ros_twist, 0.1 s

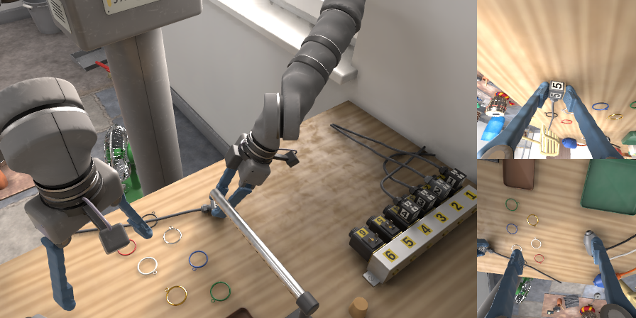R 539 -330 176, 0 0 -100, 24 -97 0, 124. L 454 -71 23, -24 -41 -88, 87 -50 0, 27. Camera 884 -364 665, -56 45 -70, 63 78 0

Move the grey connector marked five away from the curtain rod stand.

right_twist: {linear: {x: 0.000, y: 0.000, z: 0.000}, angular: {x: 0.00, y: 0.00, z: 0.00}}
right_gripper: {position: 0.124}
left_twist: {linear: {x: 0.000, y: 0.017, z: 0.086}, angular: {x: -0.31, y: 0.19, z: 0.00}}
left_gripper: {position: 0.001}
